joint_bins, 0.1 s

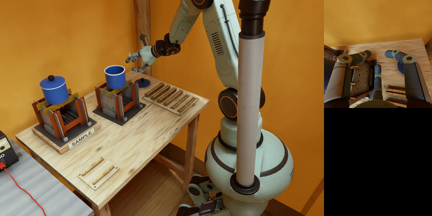R joints 33 15 122 118 37 0, 526 -208 172, 84 4 -54, -38 -67 -64, 38, tips 0 -27 146, 24 14 146, -24 13 147. Torso joints 227. Base. Camera -66 743 730, 33 -73 -60, -91 -41 0

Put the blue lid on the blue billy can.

130 132 127 134 130 135 69 128 128 128 128 128 128 128 128 128 128 128 128 128
